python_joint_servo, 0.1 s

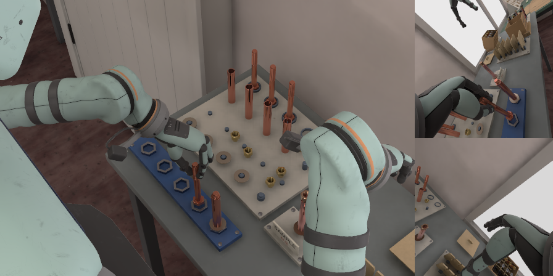R joints 31 13 -18 121 62 -142 85, 449 -130 269, 0 0 -100, 100 0 0, 81, tips 13 -10 103, 18 89 104, 3 90 105. L joints 2 38 -28 123 55 -69 21, 346 147 113, 4 -11 -99, -76 64 -11, 1, tips 13 -31 104, 21 -47 106, 6 -42 105. Torso joints 377. Base. Camera 2 -404 998, 35 52 -78, 80 -61 -4
right.servo_j([0.538, 0.223, -0.314, 2.105, 1.076, -2.474, 1.491])
right.gripper.move(0.081)
right.move_thumb(0.013, -0.010, 0.103)
right.move_index(0.018, 0.089, 0.104)
right.move_middle(0.003, 0.090, 0.105)
left.servo_j([0.037, 0.663, -0.484, 2.150, 0.957, -1.199, 0.371])
left.gripper.move(0.001)
left.move_thumb(0.013, -0.031, 0.104)
left.move_index(0.021, -0.047, 0.106)
left.move_middle(0.006, -0.042, 0.105)
torso.move(0.377)
base.move(0.000, 0.000, 0.000)

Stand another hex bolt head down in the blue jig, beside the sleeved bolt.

right.servo_j([0.537, 0.223, -0.314, 2.105, 1.076, -2.474, 1.492])
left.servo_j([0.033, 0.659, -0.489, 2.137, 0.948, -1.183, 0.359])
left.gripper.move(0.000)
left.move_thumb(0.015, -0.041, 0.101)
left.move_index(0.018, -0.038, 0.103)
